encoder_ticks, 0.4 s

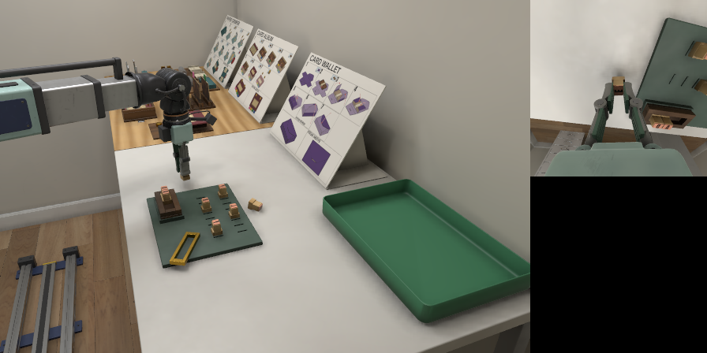R joints 70 87 95 64 0 -87 7, 260 -582 854, 0 0 -100, -97 -23 0, 15. Torso joints 626. Base. Camera -765 -445 1367, 83 -30 -47, -35 -94 -2
2846,3035,95,64,2047,1062,2124,15,626,0,0,2048

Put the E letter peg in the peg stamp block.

2875,3147,84,53,2049,952,1751,7,626,0,0,2048
